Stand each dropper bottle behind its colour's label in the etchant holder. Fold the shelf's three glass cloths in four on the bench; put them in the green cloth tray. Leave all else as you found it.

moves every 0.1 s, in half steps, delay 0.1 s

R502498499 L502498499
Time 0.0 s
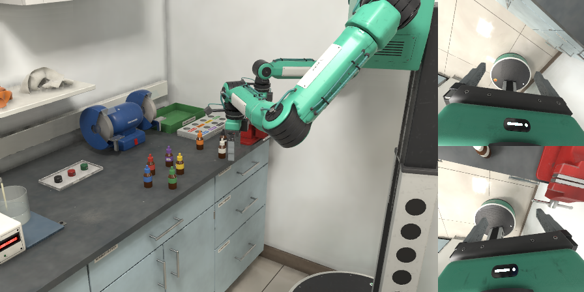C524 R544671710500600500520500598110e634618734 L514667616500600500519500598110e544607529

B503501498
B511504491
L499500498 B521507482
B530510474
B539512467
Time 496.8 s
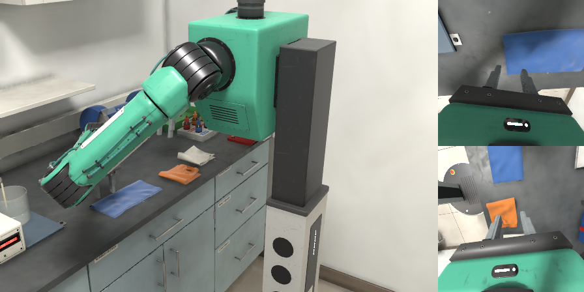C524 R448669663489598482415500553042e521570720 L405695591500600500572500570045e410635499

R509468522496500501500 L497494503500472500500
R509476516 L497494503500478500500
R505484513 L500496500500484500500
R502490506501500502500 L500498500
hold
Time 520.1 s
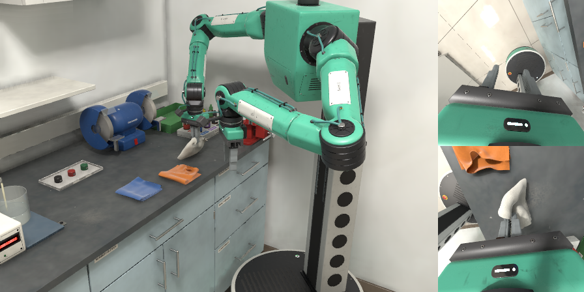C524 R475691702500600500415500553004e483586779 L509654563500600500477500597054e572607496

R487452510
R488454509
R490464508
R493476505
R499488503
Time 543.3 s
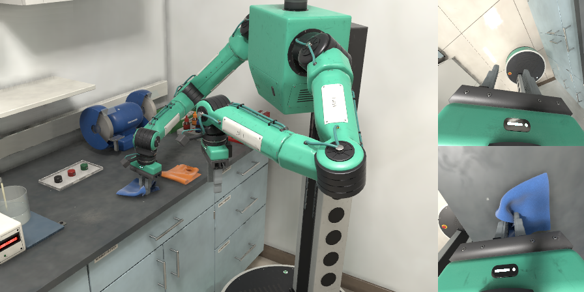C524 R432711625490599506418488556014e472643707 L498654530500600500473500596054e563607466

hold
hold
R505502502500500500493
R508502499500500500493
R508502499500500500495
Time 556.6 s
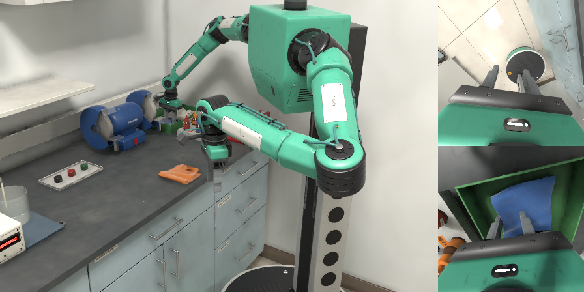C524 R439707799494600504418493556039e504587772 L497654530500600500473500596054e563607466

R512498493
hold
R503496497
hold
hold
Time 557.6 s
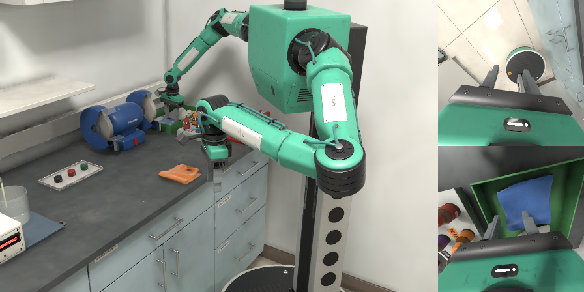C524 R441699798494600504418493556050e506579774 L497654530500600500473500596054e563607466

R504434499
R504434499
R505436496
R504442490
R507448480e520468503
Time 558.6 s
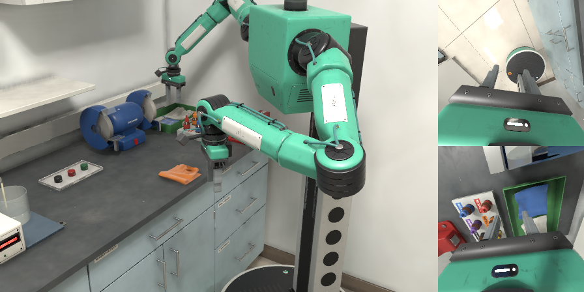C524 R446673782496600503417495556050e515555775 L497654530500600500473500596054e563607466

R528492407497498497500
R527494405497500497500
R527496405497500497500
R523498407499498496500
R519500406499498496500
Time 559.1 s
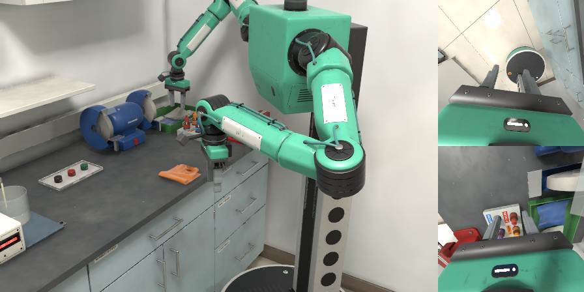C524 R453672756499600501417498555050e516550774 L497654530500600500473500596054e563607466

R516502405
R512504405497500499500
R508508406497500497500
R505510405
R503512404
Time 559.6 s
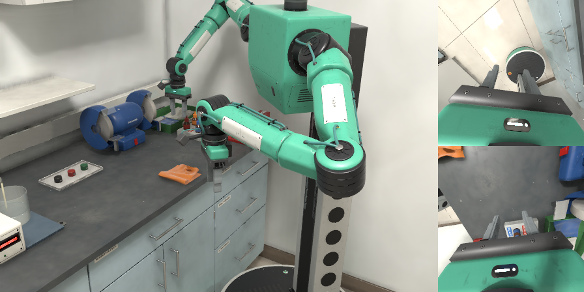C524 R456674730501600499416501555050e512558775 L497654530500600500473500596054e563607466

R501512405499500498500
R499512406
R499514406497500499500
R499514406497500499500
R499512406
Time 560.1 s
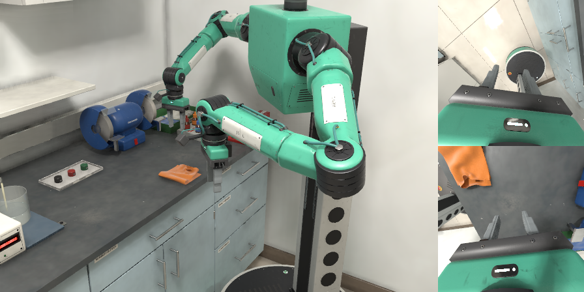C524 R456678703503600498416503555050e504581773 L497654530500600500473500596054e563607466

R501514405499500498500e457592461
R500516408
R497524417497500499500
R498532430
R500540446
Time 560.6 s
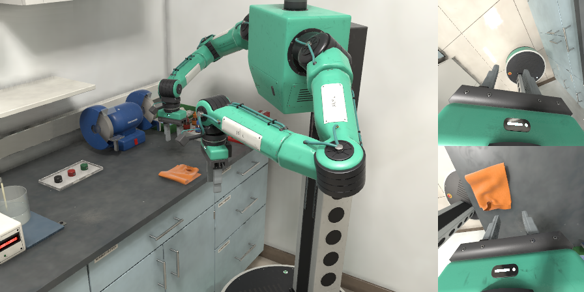C524 R455684678504600497417505555050e493606762 L497654530500600500473500596054e563607466

R499544460
R497548467
R496550469
R499542477
R500528485
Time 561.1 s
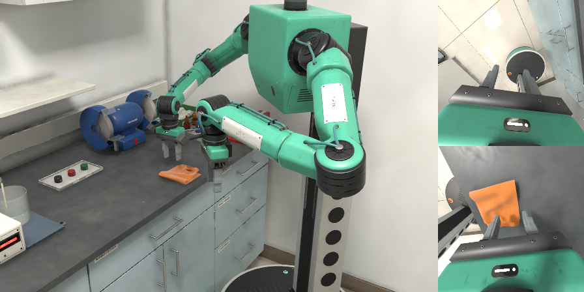C524 R454697668505600497416505555050e489621752 L498654530500600500473500596054e563607466

R502512493
hold
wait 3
R501500502
R499500503
hold
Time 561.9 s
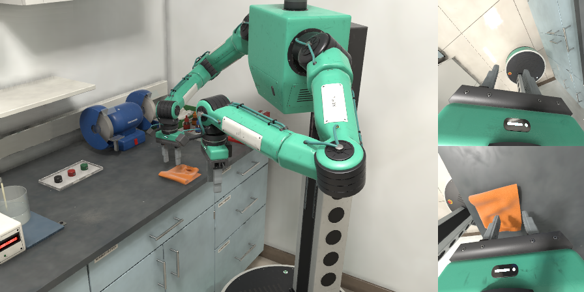C524 R454700666504600497416505555050e489623750 L498654530500600500473500596054e563607466

hold
hold
R503508501
R500518500500502500500
R498526501
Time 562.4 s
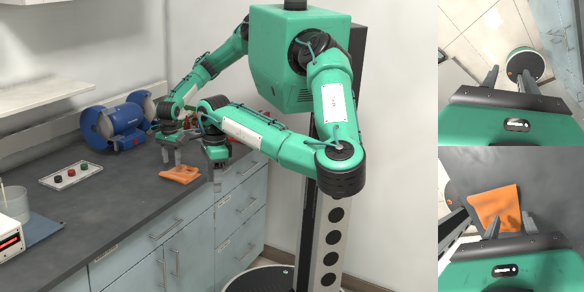C524 R453702667504600497417505555050e489624750 L498654530500600500473500596054e563607466

R498530501500502500500
R500528500
R502520499
R503516501
R503516501
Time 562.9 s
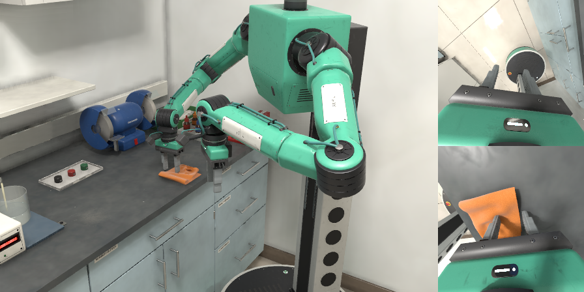C524 R453709666505600497417505556050e490627748 L497654530500600500473500596054e563607466

R500512500
R500506500
R502502499
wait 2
R504502499499500498495
R506502498499500498490
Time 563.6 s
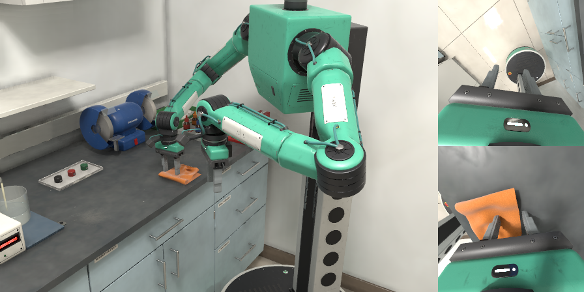C524 R453711666504600497417505556050e490628747 L498654530500600500473500596054e563607466

R507502497
R509502496497500499493
R509502496
R507502497499500498496
R509502496
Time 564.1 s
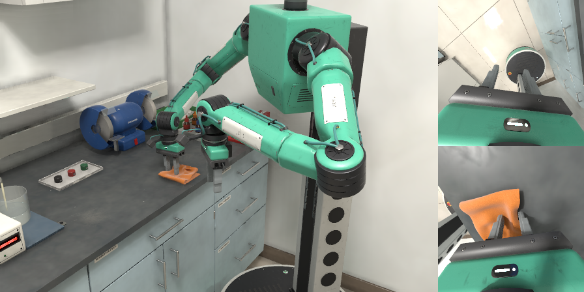C524 R454711666506600496417507556033e490628747 L498654530500600500473500596054e563607466

R507502497499500498494
R507502497497500497500
R506502498497500497495
R507502497499500496500
R507502497499500496493
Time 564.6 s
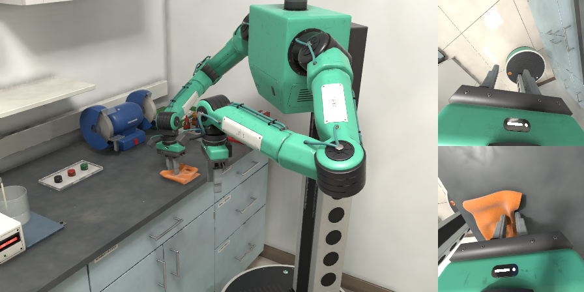C524 R455711665508599494418510556020e491628747 L498654530500600500473500596054e563607466

R507502497496500495500
R507504497495500493500
hold
hold
hold
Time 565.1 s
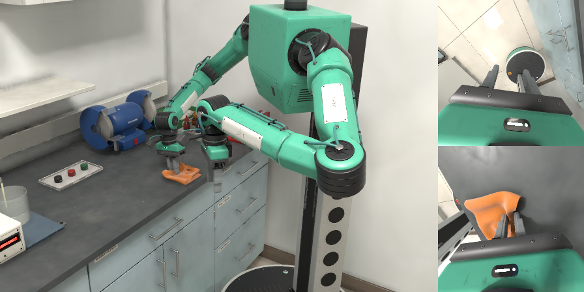C524 R456711664512599491418515555015e490628747 L498654530500600500473500596054e563607466

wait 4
R500502504500500500492
R496502506500500500492
R498504505500500500495
R499504503500500500495
R499504503501500502495
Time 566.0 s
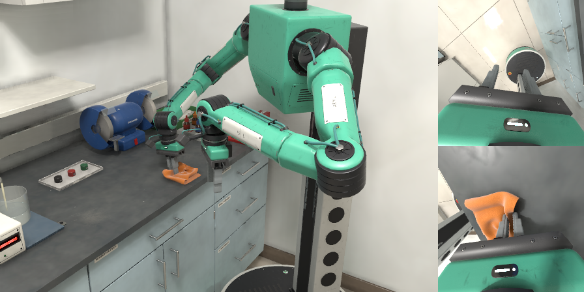C524 R456711664513599491418516555010e490628747 L498654530500600500473500596054e563607466

hold
hold
R503502503
R504494500503500503500
R506486500504500505500
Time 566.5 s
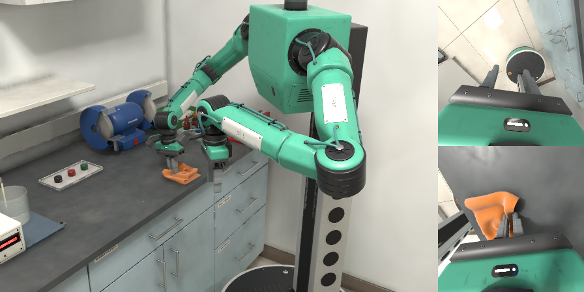C524 R456711665512599491418515555009e490628748 L498654530500600500473500596054e563607466

R509474496506500509500
R513466495506500510500
R513462495508500510500
R511462496508500510500
R512460497506500509500
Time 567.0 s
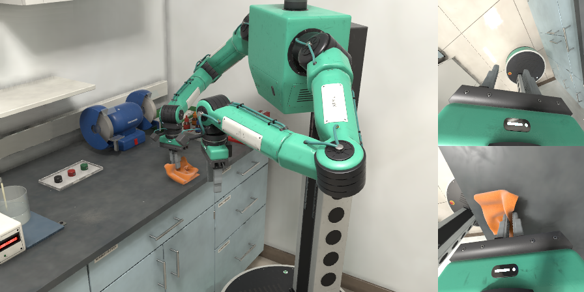C524 R458703663504600497417505556009e490627749 L498654530500600500473500596054e563607466

R512458497505500507500
R512456497
R513452499
R511450500
R511450500
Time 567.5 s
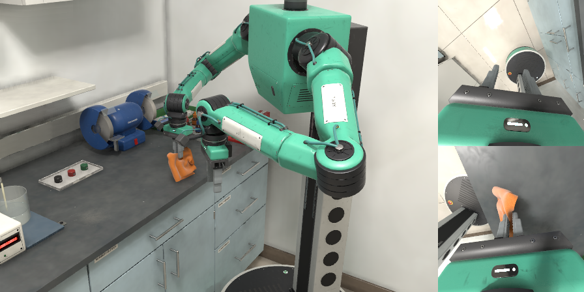C524 R461690663500600500417500556009e489624750 L498654530500600500473500596054e563607466

R511452500
R511454500
R509462501
R507474502
R504486500
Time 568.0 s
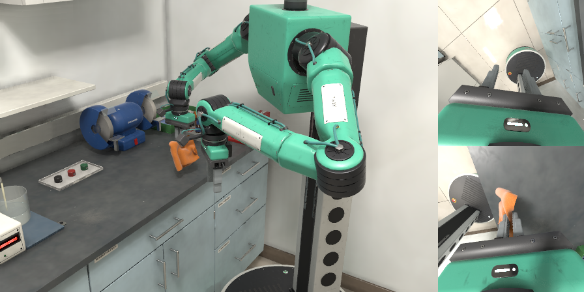C524 R463679663500600500417500556009e488620752 L498654530500600500473500596054e563607466

hold
hold
hold
hold
hold
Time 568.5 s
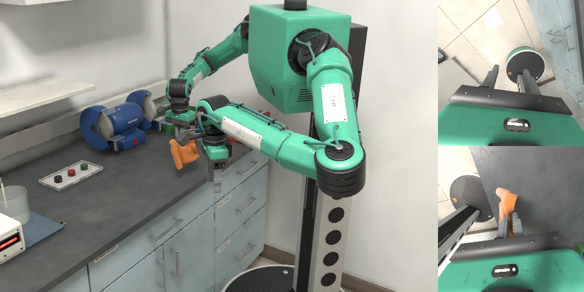C524 R463678662500600500417500556009e488619752 L497654530500600500473500596054e563607466

hold
hold
hold
R502492516500504500500
R501484536500508500500
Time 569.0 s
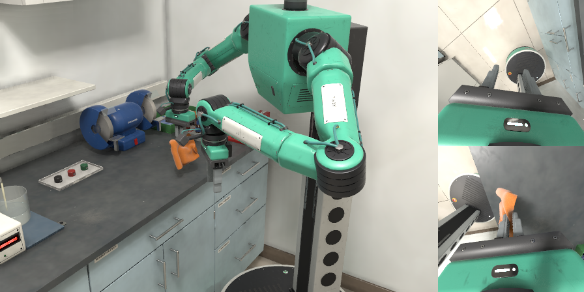C524 R463678663500600500417500556009e488619752 L497654530500600500473500596054e563607466

R500476554500512500500
R498472565501516502500
R498470572500518500500
R498470572500518500500
R498468570500516500500
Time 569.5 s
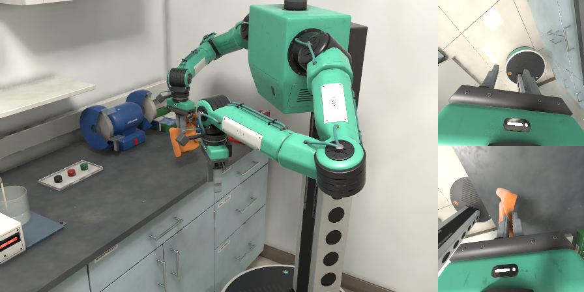C524 R463671679500600500426500567009e495604764 L498654530500600500473500596054e563607466

R498470570500516500500
R498470572500518500500
R500472571500518500500
R500474571500518500500
R498476572500518500500
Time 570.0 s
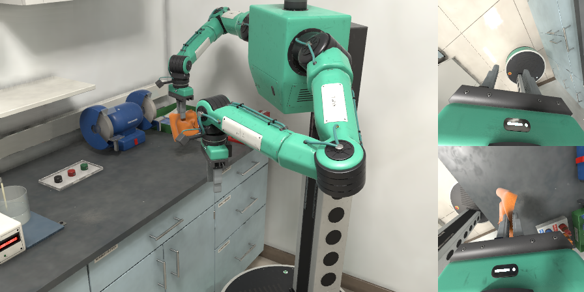C524 R461663699500600500438500579009e505577774 L498654530500600500473500596054e563607466

R500480571500518500500
R501484573500520500500e534430499
R499486574500520500500e533436497
R499488574499522498500e528438495
R502492575499522498500e528446495
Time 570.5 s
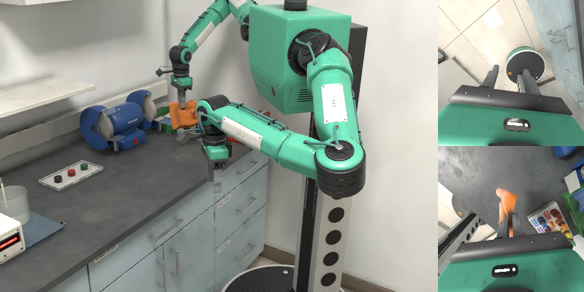C524 R460658720500600499454501589008e515554775 L498654530500600500473500596054e563607466

R502494575498522501500
R502496575498522501500
R502498575500522500500
R502498575500522500500
R502496575500522500500
